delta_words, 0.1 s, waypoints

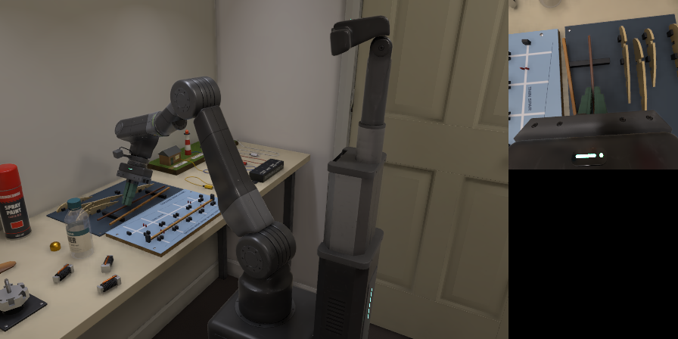R -416 588 1197, -24 87 -42, -86 0 50, 4. Base. Camera 617, 0 37 93, 100 -1 0

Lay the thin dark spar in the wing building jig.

R right 18 up 21 near 10 tipaway 0 close 4 B500500500
